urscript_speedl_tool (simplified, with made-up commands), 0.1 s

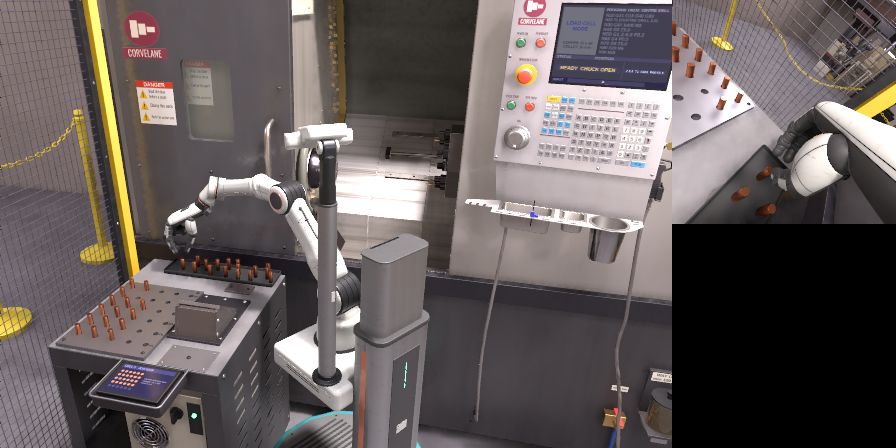R -606 919 1857, -9 100 0, -99 -9 -4, 18, tips 21 47 176, 34 86 178, 9 86 178, -14 57 93, -31 56 84. Base. Camera 1863, 0 40 92, 100 -1 0

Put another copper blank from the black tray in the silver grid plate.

speedl(in_tool([-0.005, -0.008, 0.003, 0.00, 0.00, 0.00]), a=5)
rq_move(221)
set_thumb([0.000, 0.000, 0.000])
set_index([0.000, 0.000, 0.000])
set_middle([0.000, 0.000, 0.000])
set_ring([0.000, 0.000, 0.000])
set_little([0.000, 0.000, 0.000])
set_base([0.000, 0.000, 0.00])
